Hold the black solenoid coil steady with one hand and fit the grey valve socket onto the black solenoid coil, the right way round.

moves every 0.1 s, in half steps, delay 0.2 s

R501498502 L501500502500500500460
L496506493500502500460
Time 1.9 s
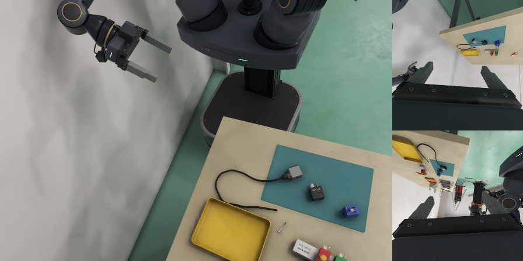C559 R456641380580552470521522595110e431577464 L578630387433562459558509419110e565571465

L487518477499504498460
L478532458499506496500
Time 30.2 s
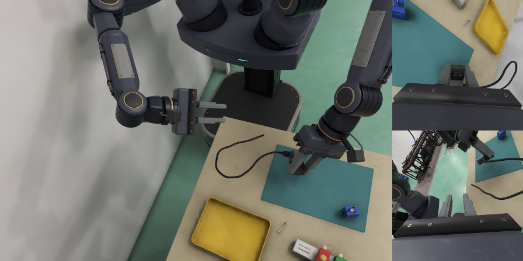C559 R490665354588546514484555418024e417626421 L532689320455583467412452501028e585589393

L526500474494502462500
L527502476494502462500
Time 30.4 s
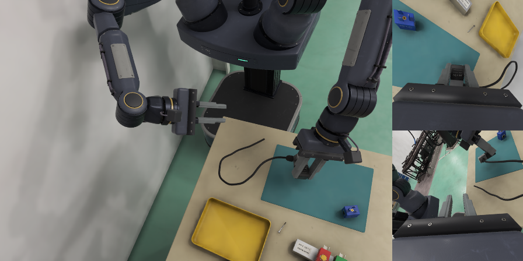C559 R490665354588546514484555418024e417626421 L535689317466587465407464502028e579587393

L525504477493500467500
L523510479493500469500
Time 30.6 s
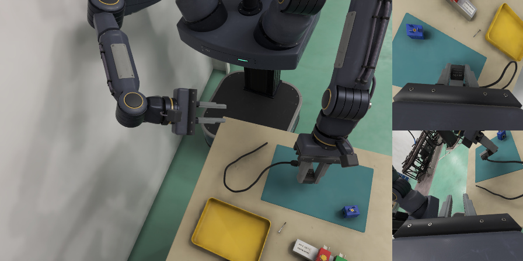C559 R490665354588546514484555418024e417626421 L538690314477590463403477504028e572585392

L517524485495500476500
L510536491496500485500
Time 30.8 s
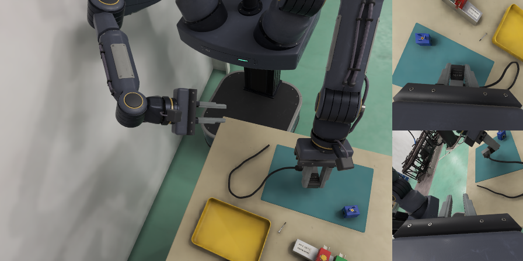C559 R490665354588546514484555418024e417626421 L541691311488591461401489504028e566584391

L505536496
L501526502499500498500
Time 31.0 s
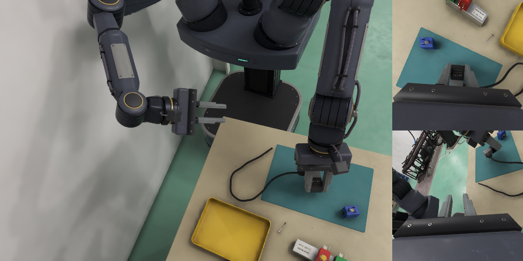C559 R490665354588546514484555418024e417626421 L542694309496591459400497504028e561585389

L499512504
L499502504
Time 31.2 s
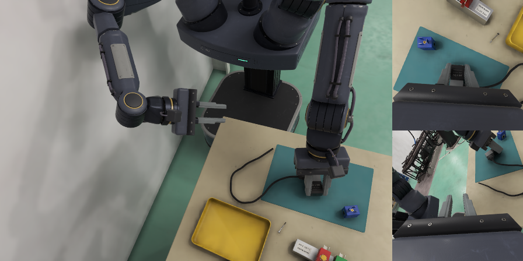C559 R490665354588546514484555418024e417626421 L543698309497591458400499504028e558587386

hold
hold
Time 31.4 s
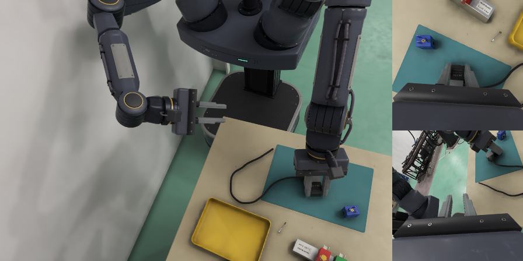C559 R490665354588546514484554418024e417626421 L543699309497591459400499504028e557587385

L499498502500500500517
hold
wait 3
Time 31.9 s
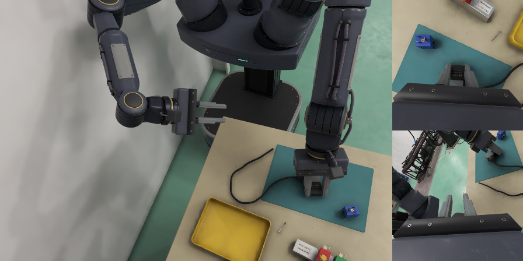C559 R490665354588546514484554418024e417626421 L543699309497591459400499504028e557587385

hold
L501496502
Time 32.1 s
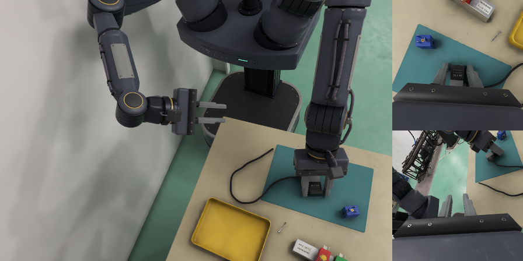C559 R490665354588546514484554418024e417626421 L543699309497591459400499504045e557587385

L500486508
L500472515
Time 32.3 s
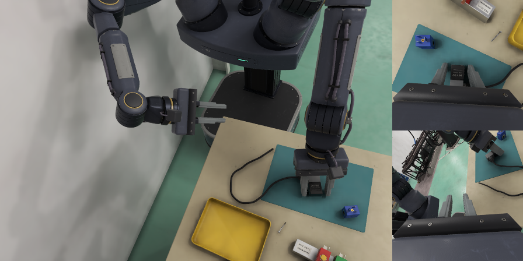C559 R490665354588546514484554418024e417626421 L543699309497591459400499504045e557587385

L500456521
L502446522
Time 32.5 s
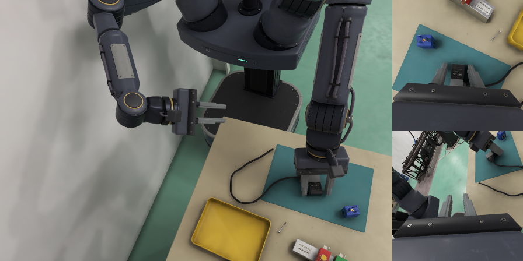C559 R490665354588546514484555418024e417626421 L543697310497591459400499504045e557587386

L501434525
L501426527
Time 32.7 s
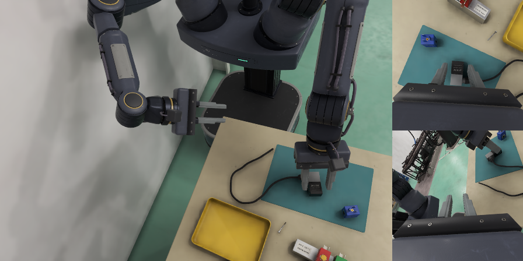C559 R490665354588546514484555418024e417626421 L543692312497591459400499504045e558584389

L501428525
L502438522
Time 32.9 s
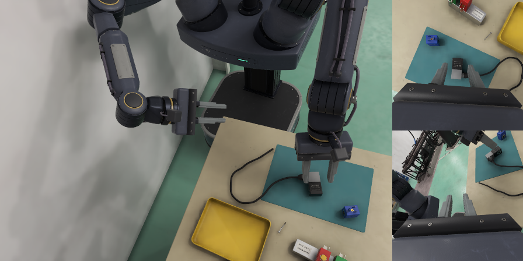C559 R490665354588546514485555418024e417626421 L543685314497591459400499504045e560581394

L500448516
L500460515
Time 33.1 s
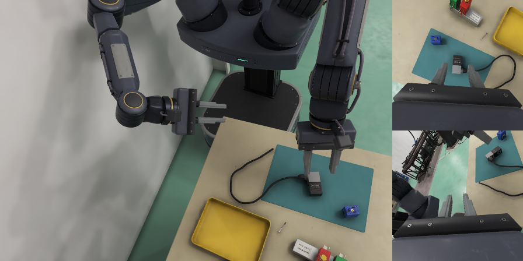C559 R490665354588546514485554418024e417626421 L543678317497591459400499504045e563577400

L498478509
L499492504
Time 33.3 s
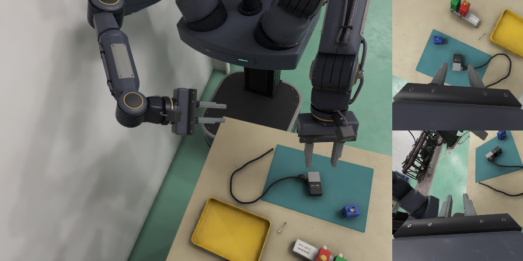C559 R490665354588546514484555418024e418626421 L543673318497591459400499504045e564576404

hold
L501498502
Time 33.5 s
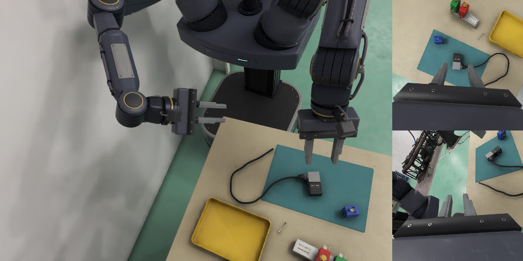C559 R490665354588546514484555418024e418626421 L543671319497591459400499504045e565575406

hold
hold
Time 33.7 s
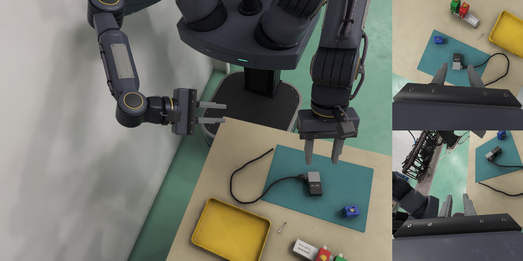C559 R490665354588546514484555418024e418626421 L543671319497591459400499504045e565575406

hold
hold
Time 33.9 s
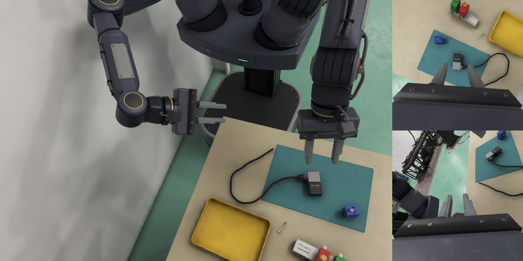C559 R490665354588546514484555418024e418626421 L543671319497591459400499504045e565575406

hold
hold
